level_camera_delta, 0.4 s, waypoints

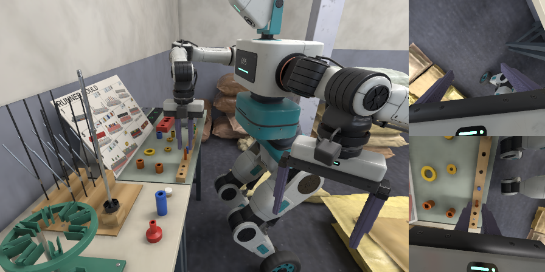R -65 371 672, 0 100 0, 100 0 -8, 26. L 216 334 301, 0 100 0, -83 0 55, 128. Base. Camera 450, 0 44 90, 100 -1 0

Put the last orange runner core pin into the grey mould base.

R500522501 B500500500
